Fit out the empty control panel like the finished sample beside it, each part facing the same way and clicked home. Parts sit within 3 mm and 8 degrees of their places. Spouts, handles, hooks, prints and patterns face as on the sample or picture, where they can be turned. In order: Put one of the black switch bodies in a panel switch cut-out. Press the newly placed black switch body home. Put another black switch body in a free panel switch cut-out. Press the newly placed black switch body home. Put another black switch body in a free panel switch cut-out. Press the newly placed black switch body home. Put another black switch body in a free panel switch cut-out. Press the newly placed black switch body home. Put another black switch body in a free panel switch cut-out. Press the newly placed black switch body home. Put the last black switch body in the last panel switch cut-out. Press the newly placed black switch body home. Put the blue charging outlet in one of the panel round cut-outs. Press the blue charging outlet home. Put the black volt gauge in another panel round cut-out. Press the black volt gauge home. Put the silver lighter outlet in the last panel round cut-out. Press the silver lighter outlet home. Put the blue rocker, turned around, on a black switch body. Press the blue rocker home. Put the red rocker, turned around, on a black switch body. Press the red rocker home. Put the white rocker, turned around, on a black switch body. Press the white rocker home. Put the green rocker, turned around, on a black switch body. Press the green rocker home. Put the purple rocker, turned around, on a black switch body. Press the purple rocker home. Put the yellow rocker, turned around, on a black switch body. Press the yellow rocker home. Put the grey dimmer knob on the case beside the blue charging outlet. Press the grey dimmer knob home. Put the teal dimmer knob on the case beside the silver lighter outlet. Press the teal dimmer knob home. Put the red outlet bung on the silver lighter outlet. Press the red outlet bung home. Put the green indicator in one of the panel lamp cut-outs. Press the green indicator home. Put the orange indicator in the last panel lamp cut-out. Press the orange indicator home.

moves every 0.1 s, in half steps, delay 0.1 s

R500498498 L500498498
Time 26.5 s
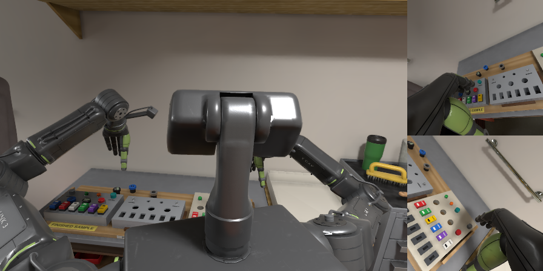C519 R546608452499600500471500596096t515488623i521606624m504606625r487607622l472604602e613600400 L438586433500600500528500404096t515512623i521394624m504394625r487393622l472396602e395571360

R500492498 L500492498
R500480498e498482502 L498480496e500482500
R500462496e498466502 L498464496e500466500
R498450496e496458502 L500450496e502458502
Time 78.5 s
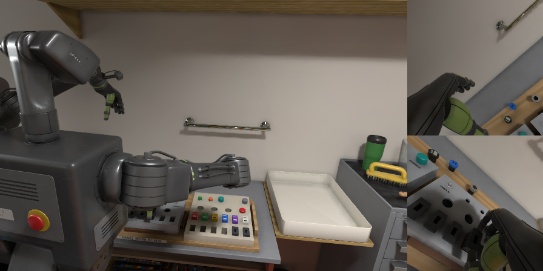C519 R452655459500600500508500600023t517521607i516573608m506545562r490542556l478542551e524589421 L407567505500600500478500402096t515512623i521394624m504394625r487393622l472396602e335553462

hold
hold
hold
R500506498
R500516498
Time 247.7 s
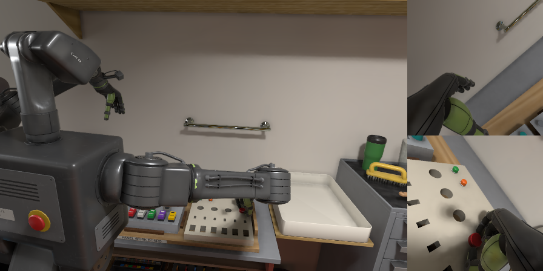C519 R543664480499600500459499591017t517524606i517570608m507543574r490540566l479539559e544583392 L407567505500600500478500402096t515512623i521394624m504394625r487393622l472396602e335553462

Ri501495500
Rt500499499i500499499
Rt499501499i500497498m500500499r500500499l500500499
Rt500505498i501494497m500500497r500500497l500500497
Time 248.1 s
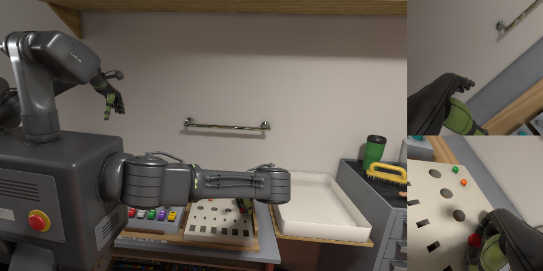C519 R543664480499600500459499591014t517526606i518566608m507543574r490540566l479539559e544583392 L407567505500600500478500402096t515512623i521394624m504394625r487393622l472396602e335553462

Rt500506498l501500497
Rt501507498i501493498m500500497r500500497
Rm500500497r500500497l501501498
Rm500500497l501501498
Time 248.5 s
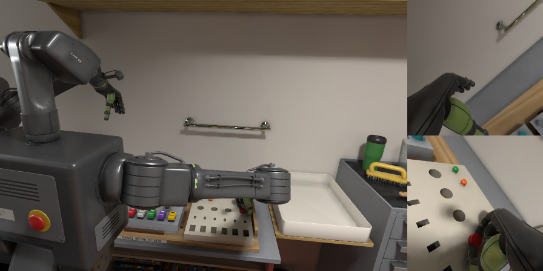C519 R543664480499600500459499591012t517528606i518565608m507543570r490540562l479539556e544583392 L407567505500600500478500402096t515512623i521394624m504394625r487393622l472396602e335553462

Rm500500497r500500497l500500498
R498496498i501492497m500500497l500500498
R498490498m500500497r500501497l500500498
R498484498
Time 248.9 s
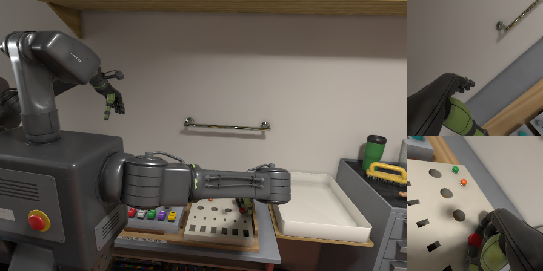C519 R543664480499600500459499591011t517528606i517565608m507544566r490540559l479540553e544583392 L407567505500600500478500402096t515512623i521394624m504394625r487393622l472396602e335553462

R498478498m500501498l500501498
R494468499
R482454498500496498500m500501498r499501499e505470494
R459450495500490500500
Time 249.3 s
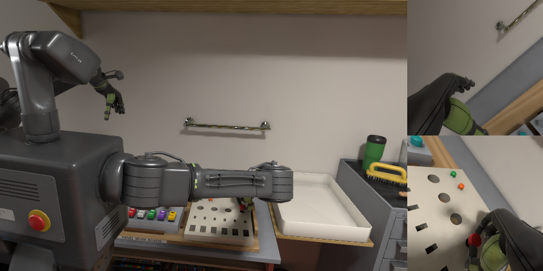C519 R542659480499600500458499591012t518528606i517565608m507544564r490541557l478541551e545581390 L407567505500600500478500402096t515512623i521394624m504394625r487393622l472396602e335553462

R425460494500482500500
R399478492500476500500r500502499l500501500
R387488493500472500500
R385496492500470500500e494496523
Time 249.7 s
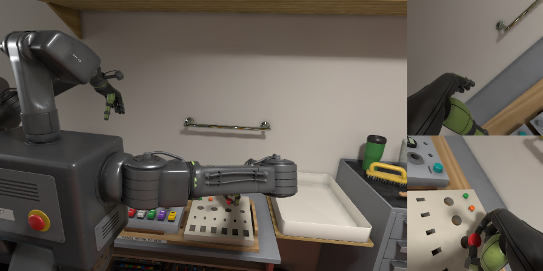C519 R525652478499600501445499584012t518528606i517565608m507545562r490543556l478542551e546576389 L407567505500600500478500402096t515512623i521394624m504394625r487393622l472396602e335553462

R385498492500470500500e491492531
R385498492500472500500e489496533
R383496490500472500500e485500539
R385500490500472500500e480504548
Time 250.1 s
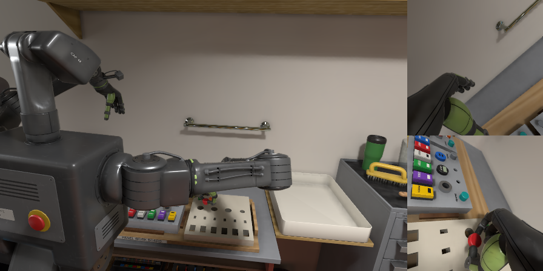C519 R500652476500600500428500569012t518528606i517565608m507545562r490543556l478542551e544574394 L407567505500600500478500402096t515512623i521394624m504394625r487393622l472396602e335553462

R385498492500472502500e476500552
R387498491500472502500e471498559
R395498491500474500500e467502559
R411500491500478500500
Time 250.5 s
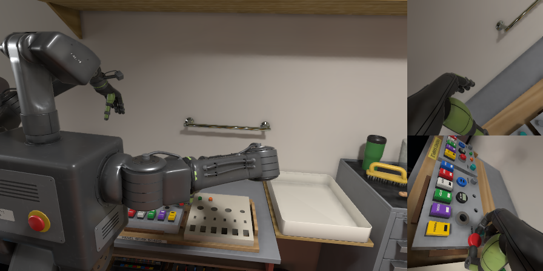C519 R476652474500600500415500553012t518528606i517565608m507545562r490543556l478542551e539574405 L407567505500600500478500402096t515512623i521394624m504394625r487393622l472396602e335553462

R435502493500484500500
R461504495500490500500
R484502497
hold
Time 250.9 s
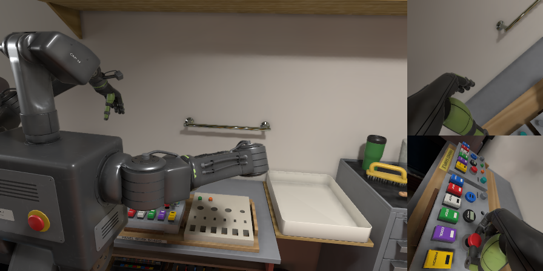C519 R463653473500600500410500543012t518528606i517565608m507545562r490543556l478542551e534575413 L407567505500600500478500402096t515512623i521394624m504394625r487393622l472396602e335553462

R500498498
hold
R500500498502500500500
R500506498506500499500
R500510498506500499500
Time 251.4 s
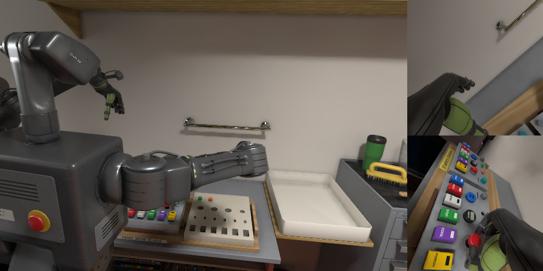C519 R463654473500600501410499543012t518528606i517565608m507545562r490543556l478542551e534576413 L407567505500600500478500402096t515512623i521394624m504394625r487393622l472396602e335553462

R498508498504500498500
R498506498
hold
hold
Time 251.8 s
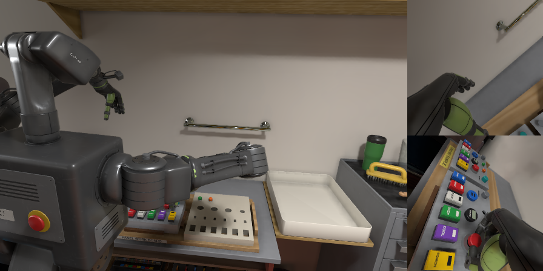C519 R463655473501600503410499543012t518528606i517565608m507545562r490543556l478542551e534576413 L407567505500600500478500402096t515512623i521394624m504394625r487393622l472396602e335553462

Rt500505498i501493497
Rt500502499i501497499
Rt500499500i500501500
Rt500497500i500503500
Rt499496500i499504500
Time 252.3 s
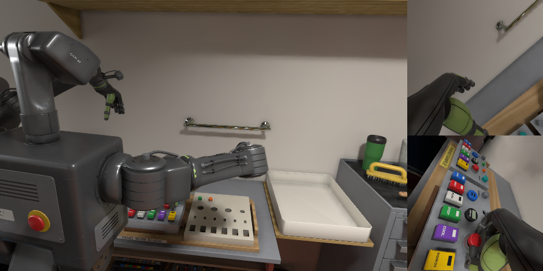C519 R463656473501600503410499543013t518527606i518566608m507545562r490543556l478542551e534576413 L407567505500600500478500402096t515512623i521394624m504394625r487393622l472396602e335553462

hold
R500498498t500499500m500500501
Rm500499505r500500503l500500503
R500496498m500498507r500498506l501498505
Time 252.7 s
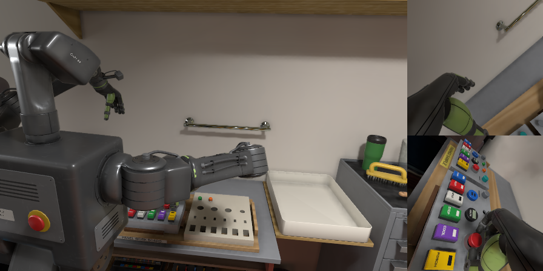C519 R463656473501600503410499543018t517524606i517570608m507545563r490543556l478542551e534576413 L407567505500600500478500402096t515512623i521394624m504394625r487393622l472396602e335553462

R500490498m500498507r500496505l501498506
R498484498m500500506r500498505
R500482498498500502500m499501504r500499504
R500482498494500502500m499501503r500501503l500500502
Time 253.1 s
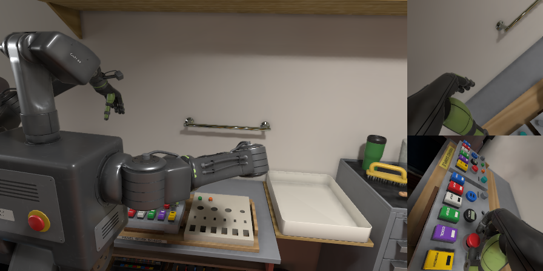C519 R463654473501600503410499543017t517524606i517570608m507543572r490540563l479540557e534576413 L407567505500600500478500402096t515512623i521394624m504394625r487393622l472396602e335553462

R500488498494500501500r500500502
Rm500500501l500499501
hold
hold
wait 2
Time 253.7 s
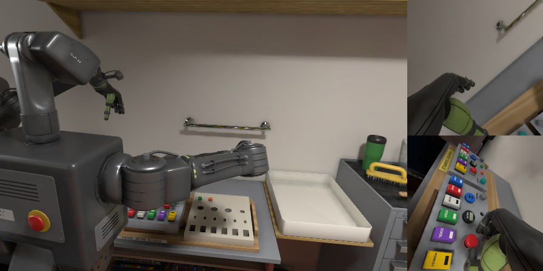C519 R464652473500600500410500543018t517524606i517570608m506543574r490540566l478539559e534575413 L407567505500600500478500402096t515512623i521394624m504394625r487393622l472396602e335553462

R500498496
R502500496
hold
R500498498
hold
Rt500504500i501496499
Rt500509500i501493499
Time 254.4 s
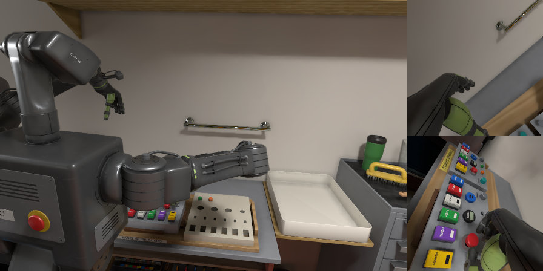C519 R464652473500600500410500543018t517524606i517570608m506543574r490540566l478539559e534575413 L407567505500600500478500402096t515512623i521394624m504394625r487393622l472396602e335553462

Rt500503499i501497498m500500499
Rt500505500i500495500m500500501
Rt500505500i500496501m500500501
Rt500501500
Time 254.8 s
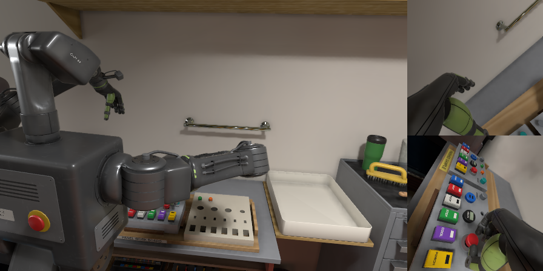C519 R464652473500600500410500543009t517530606i518565607m506543574r490540566l478539559e534575413 L407567505500600500478500402096t515512623i521394624m504394625r487393622l472396602e335553462

Rt500501500i500496500
Rt500501500
Rt500503500i500498500
Rt501500499i501497499m500500499
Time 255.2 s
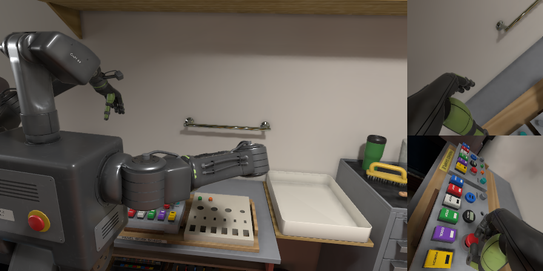C519 R464652473500600500410500543003t517533606i518560608m506543574r490540566l478539559e534575413 L407567505500600500478500402096t515512623i521394624m504394625r487393622l472396602e335553462

Rt501500500i500499500m500501500
Rt500500499i500498499
Rt500501500i500501500
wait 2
R500502498
R500506498
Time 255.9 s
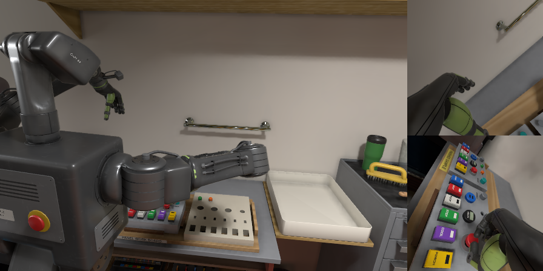C519 R464652473500600500410500543002t518535606i519559608m506544574r490540566l478539559e534575413 L407567505500600500478500402096t515512623i521394624m504394625r487393622l472396602e335553462

R500510496
R502512496
R504516496
R503522494498500500500t500502500i500498500m500500499r500500499e496506504
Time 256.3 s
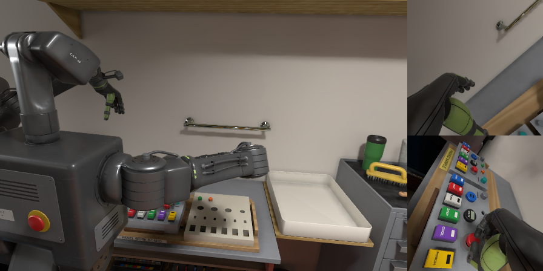C519 R464654473500600501410499543001t518535605i519558607m506544574r490540566l478539559e534576413 L407567505500600500478500402096t515512623i521394624m504394625r487393622l472396602e335553462

Rt500505499i500496499m500500497r500500497l501500497e496504504
Rt500505499i500495499
Rm500500497r500500497
R502514496m500500497r500500497l501501498
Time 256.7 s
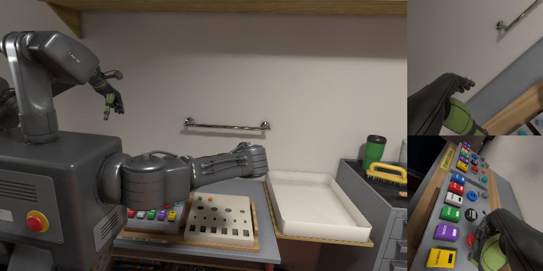C519 R464655472499600500410499543000t518539603i519555605m506544572r490540563l479539557e534576413 L407567505500600500478500402096t515512623i521394624m504394625r487393622l472396602e335553462

Rt500500501i500500501m500500497l501501498
R506516496t500499502i500501502m500500497r500500497l500501498
R505520494t500498503i499502503m500500497r500501498l500500498
R507526493i499503503l500501499
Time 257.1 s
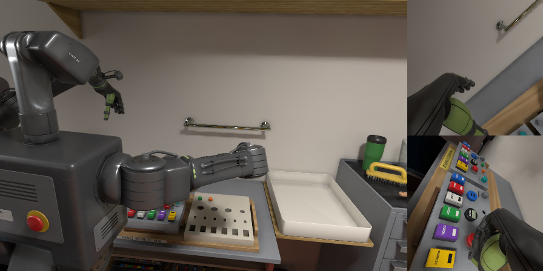C519 R464655473499600501410499543000t518540602i520554604m506544568r490540560l479540554e534576413 L407567505500600500478500402096t515512623i521394624m504394625r487393622l472396602e335553462

R505532494t500497503m500500501r500501500
R505534494r500501502l500500502
R505528494t500496503i499504504m500500503
R505528492r500500503l500499502
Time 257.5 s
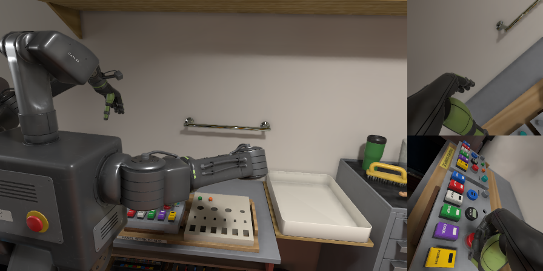C519 R464656473498600501410498543000t518540602i520554603m506544568r490541560l479541554e534578413 L407567505500600500478500402096t515512623i521394624m504394625r487393622l472396602e335553462

Rt500498503i499503504
Rr499500500
Rt500499503i499502504m500500499r499500498l500500499
Rm500500498
R505528492r500501498l501501498
R505530492
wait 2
R505506492t500498503i499504504l500500501
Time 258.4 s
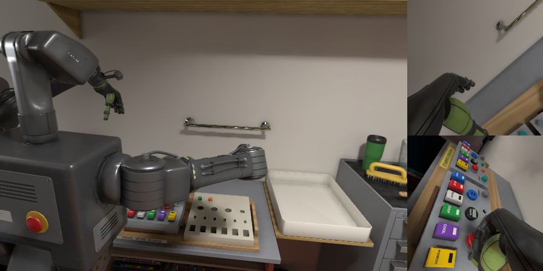C519 R464656473498600501410498543000t518540602i520554603m506544568r490542560l479541554e534578413 L407567504500600500478500402096t515512623i521394624m504394625r487393622l472396602e335553462

R510484495t499494504i498508505m500500502r500500502l501499502
R525476512500506498500t499489503i498511504r500501503l500499504
R543474531502514500500t500489503i499510502m500500502r500499506l500500503
R562484547500520500500m500500502r500498504l500500503
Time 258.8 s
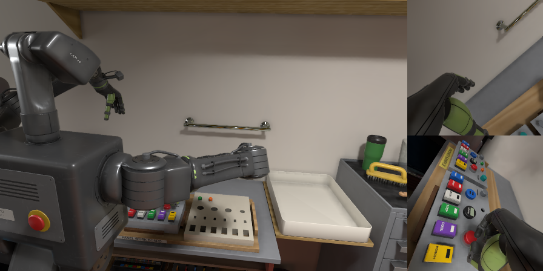C519 R467654474500600500411500545004t517534606i518561607m506544569r490542562l479540556e535576412 L407567505500600500478500402096t515512623i521394624m504394625r487393622l472396602e335553462

R575492560500524500500t500497500m500500505r500498503e498502502
R582496565500526500500e493504511
R584498569500526500500l500499501e489512513
R577510562500524500500e485520517
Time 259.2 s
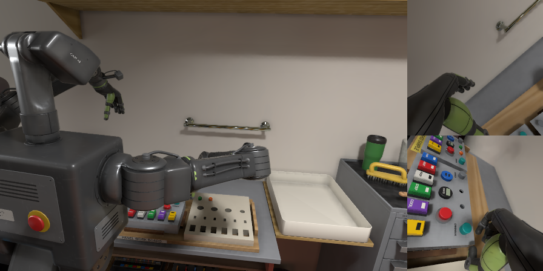C519 R482652487499600500420499559014t517527607i518567608m506544574r490540566l479540559e535577412 L407567505500600500478500402096t515512623i521394624m504394625r487393622l472396602e335553462

R565518553502520500500
R541526533502512498500
R519526514502506498500
R504516504
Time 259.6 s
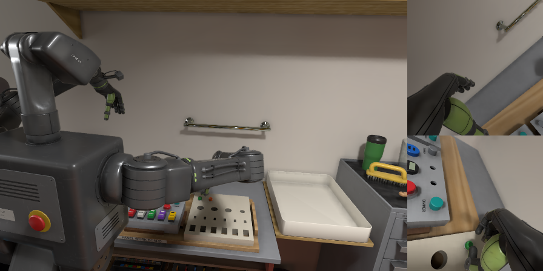C519 R496656499499600500429499570014t517527607i518567608m506544574r490540566l478539560e532581415 L407567505500600500478500402096t515512623i521394624m504394625r487393622l472396602e335553462

R500504500
hold
hold
R498510496
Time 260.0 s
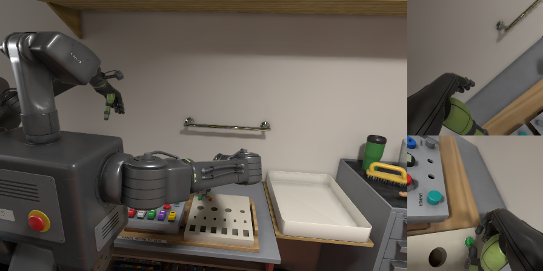C519 R497658500499600500430499571014t517527607i518567608m506544574r490540566l478539560e531583415 L407567505500600500478500402096t515512623i521394624m504394625r487393622l472396602e335553462

R498522496
R498524498
R500520498500502500500
R500510498
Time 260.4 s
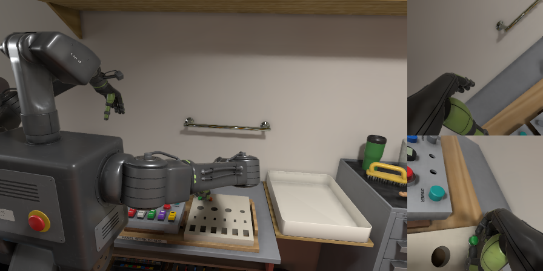C519 R497663500499600500430499571014t517527607i518567608m506544574r490540566l478539560e530585416 L407567505500600500478500402096t515512623i521394624m504394625r487393622l472396602e335553462

hold
R498498498
hold
Rt500505500i500495500
hold
Ri500495500
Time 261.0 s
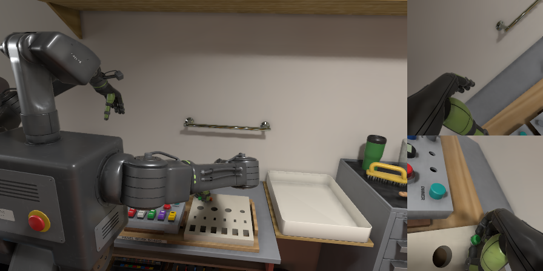C519 R497664500499600500430499572012t517528607i518566608m506544574r490540566l478539560e530587416 L407567505500600500478500402096t515512623i521394624m504394625r487393622l472396602e335553462

Ri500495500
Rt500501500i501495500
Rt500498499i500498499
Rt501502498i501497498m500500498r500501498l501500498
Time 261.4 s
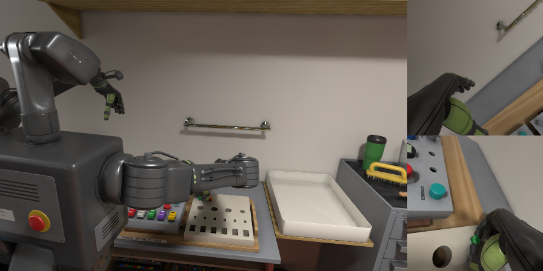C519 R497664500499600500430499572006t517531607i518561609m506544574r490540566l478539560e530586416 L407567505500600500478500402096t515512623i521394624m504394625r487393622l472396602e335553462

Rt501505497i501495496m500500497r500500497
Rm500500497r500500497l501500497
Rt500507497i501492496m500500497r500500497
Rm500500497r500500497l501500498
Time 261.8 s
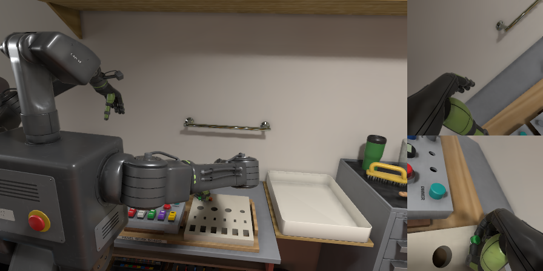C519 R497664500499600500430499572006t518532606i518561608m506544572r490540564l479539557e530587416 L407567505500600500478500402096t515512623i521394624m504394625r487393622l472396602e335553462

Rm500500497r500500497l501500498
Rm500500497r500500497l500500498
R500496498
R500488498m500500497r500501497l500500498
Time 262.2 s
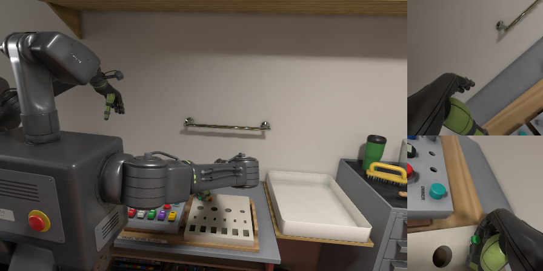C519 R497664500499600500430499572006t518532606i518561608m507544568r490540560l479539554e530586416 L407567505500600500478500402096t515512623i521394624m504394625r487393622l472396602e335553462

R500478498
R498466498m500500497l500501498
R496458496e506474499
R484450495500496500500m500501498r499501499l500501499e504466502
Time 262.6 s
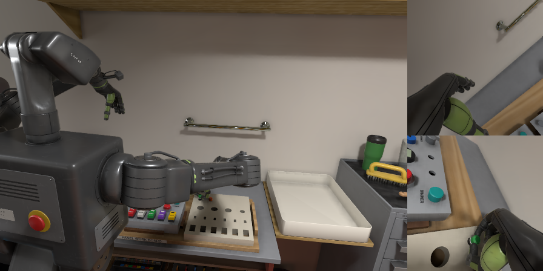C519 R497660500499600500430499572006t518532606i518561608m507544565r490541558l479540552e531584415 L407567505500600500478500402096t515512623i521394624m504394625r487393622l472396602e335553462

R463448491500494500500
R430460484500488500500
R400476478498482500500r500502499l500501499
R384488478498480500500e475488532
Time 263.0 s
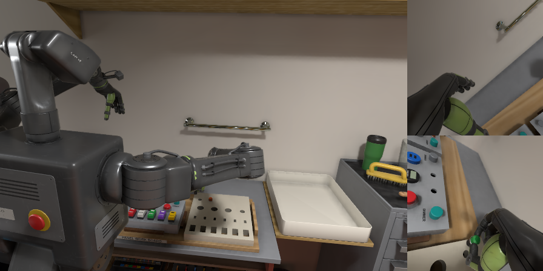C519 R489651498499600501427499568006t518532606i518561608m507545563r490541557l478541551e532577415 L407567505500600500478500402096t515512623i521394624m504394625r487393622l472396602e335553462

R382494478500480500500e469488537
R380498476500478500500e463492539
R382500476500478500500e459496540
R390504475500480500500e453502542
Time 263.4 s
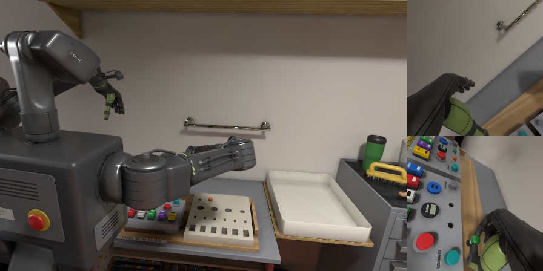C519 R464649493500600500417500555006t518532606i518561608m507545563r490543556l478541551e526575423 L407567505500600500478500402096t515512623i521394624m504394625r487393622l472396602e335552462

R400506478500484502500e455506538
R426512484500488502500e464510527
R459518489500492500500
R484508495
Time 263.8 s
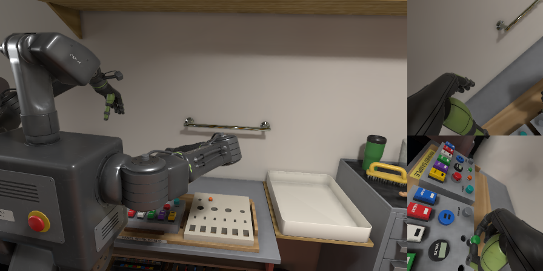C519 R443652488500600499410500544006t518532606i518561608m507545563r490543556l478541551e516575431 L407567505500600500478500402096t515512623i521394624m504394625r487393622l472396602e335553462

R498504496
hold
hold
hold
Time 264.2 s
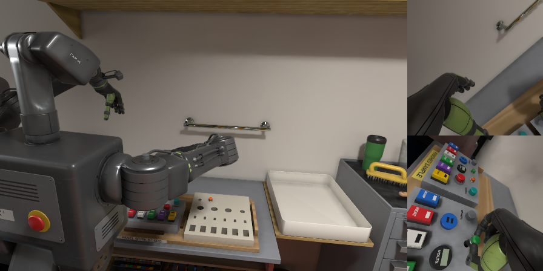C519 R441653488500600500410500543006t518532606i518561608m507545563r490543556l478541551e515576432 L407567505500600500478500402096t515512623i521394624m504394625r487393622l472396602e335553462

hold
R500504498
R500510498502500502500
R500512498
R500508498
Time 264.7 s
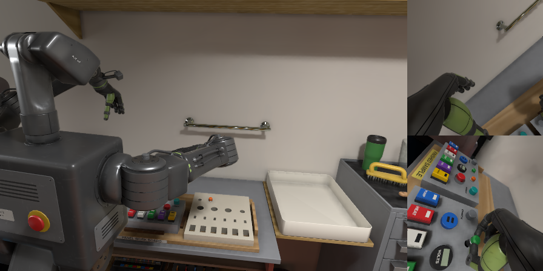C519 R440655488499600500410499543006t518532606i518561608m507545563r490543556l478541551e515577431 L407567505500600500478500402096t515512623i521394624m504394625r487393622l472396602e335553462

R500508496
R500508496
R500508498
hold
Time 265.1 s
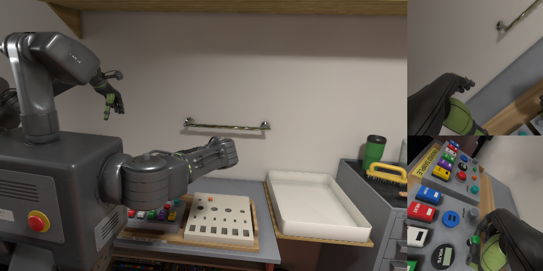C519 R441657488499600500410499543006t518532606i518561608m507545563r490543556l478541551e515579431 L407567505500600500478500402096t515512623i521394624m504394625r487393622l472396602e335553462

hold
hold
hold
hold
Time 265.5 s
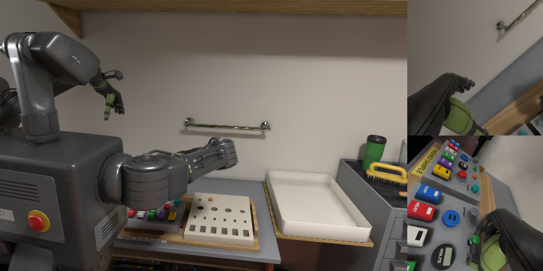C519 R441657488499600500410499543006t518532606i518561608m507545563r490543556l478541551e515579431 L407567505500600500478500402096t515512623i521394624m504394625r487393622l472396602e335553462

R500504498
R500512498
R500514496
R500510498t500505498i502491496
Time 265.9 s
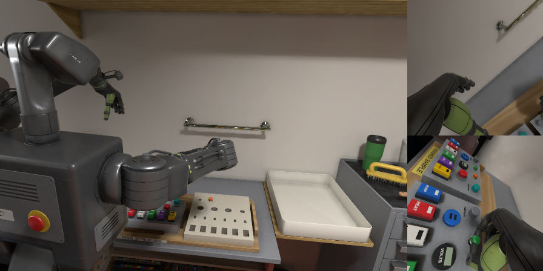C519 R441659488499600500410499543006t518532606i518561608m507545563r490543556l478541551e514580431 L407567505500600500478500402096t515512623i521394624m504394625r487393622l472396602e335553462

R500504498
hold
hold
R500502496t500504498i501494497
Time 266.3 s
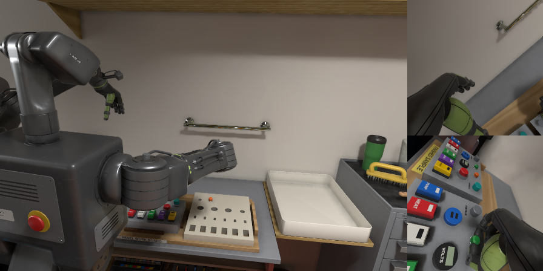C519 R441660488498600501410498543006t518532607i519561608m507545563r490543556l478541551e514581431 L407567505500600500478500402096t515512623i521394624m504394625r487393622l472396602e335553462

Rt500502499i500498499
Rt500499500i500501500
Rt500496501i500503500
Rt500494501i500505500
